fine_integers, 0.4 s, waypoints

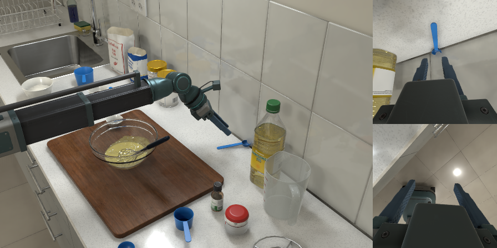R 732 -198 935, -1 0 -100, -3 -100 0, 80. L 720 715 991, 61 22 -76, -34 94 -1, 28. Camera 835 -404 1748, -18 82 -55, 98 21 -1
73171,-19831,93512,31394,-543,-83,8000,72049,71473,99121,-4312,24054,1483,2802

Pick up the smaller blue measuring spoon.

73197,-19800,93534,31393,-539,-84,8000,71976,71965,99094,-4314,24062,1480,2802
